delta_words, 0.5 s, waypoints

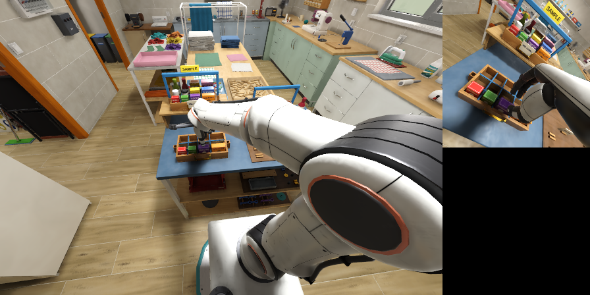R -93 545 518, -1 100 2, -11 -2 99, 31, tips 21 40 176, 34 93 178, 9 93 178, -14 57 90, -31 57 80. Base. Camera 686, 0 76 65, 100 0 0

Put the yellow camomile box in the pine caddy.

R left 1 up 8 tipaway 0 open 1t500499500i500500500m500500500r500500504l500500503 B500500500
